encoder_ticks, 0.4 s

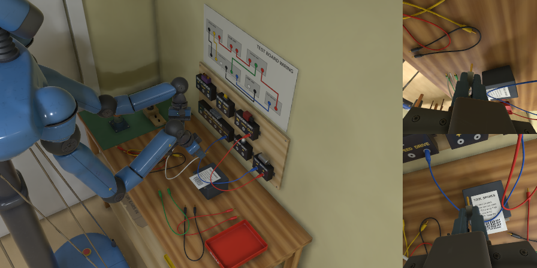R joints -10 14 105 -6 -88 11, 607 -151 183, 51 -2 -86, -5 -100 -1, 10. L joints -14 40 62 19 -108 75, 603 17 168, -19 -28 -94, 83 -56 0, 10. Torso joints 736. Base. Camera -53 -1192 1437, 39 62 -68, 85 -53 0
1938,2204,3239,1977,1045,2177,10,1893,2508,2750,2269,816,2896,10,736,0,0,2048

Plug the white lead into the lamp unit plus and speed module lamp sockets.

1976,2315,3007,2018,1114,2118,0,1848,2520,2782,2100,821,2798,0,736,0,0,2048
